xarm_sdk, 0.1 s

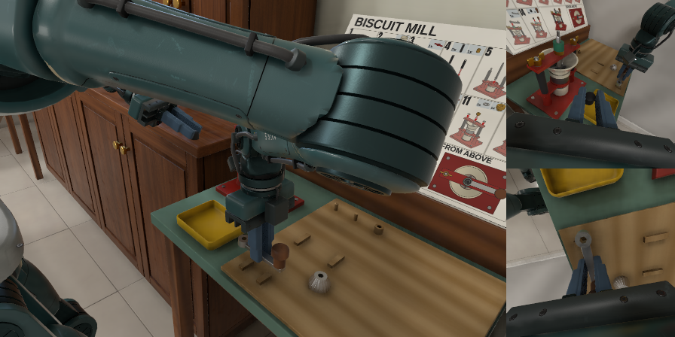R 322 -296 53, -1 -7 -100, 100 -6 -1, 13. L 386 -39 179, 28 -86 -42, -95 -32 1, 17. Base. Camera -46 -604 466, 66 59 -47, 68 -73 3
right.set_servo_cartesian([322.1, -296.4, 53.4, -179.7, 3.9, 86.5])
right.set_gripper_position(98)
left.set_servo_cartesian([385.9, -39.3, 178.8, 179.1, -64.9, -70.8])
left.set_gripper_position(130)
base.move(0.0, 0.0, 0.0)

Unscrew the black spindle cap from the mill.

right.set_servo_cartesian([312.3, -294.0, 40.2, -179.5, 3.8, 86.2])
right.set_gripper_position(1)
left.set_servo_cartesian([386.2, -39.2, 178.7, 179.1, -64.9, -70.7])
left.set_gripper_position(2)
base.move(-0.1, -0.2, 0.0)
